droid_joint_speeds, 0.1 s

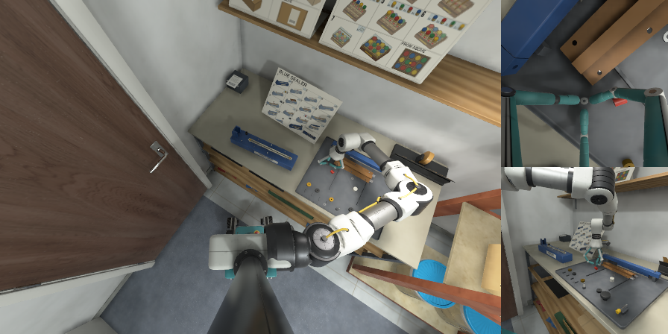R joints 75 72 -102 78 -90 63 24, 479 -493 -7, 0 0 -100, -96 29 0, 20, tips 0 -16 167, 14 8 168, -14 8 168. Torso joints 404. Base. Camera 43 -13 1103, 36 0 -93, -3 -100 -1

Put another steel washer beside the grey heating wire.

[-0.03, 0.00, -0.02, 0.05, -0.12, -0.10, 0.01, 0.89, 0.000, 0.000, 0.000, 0.000, 0.000, 0.000, 0.000, 0.000, 0.000, 0.000, 0.000, 0.000, 0.00]
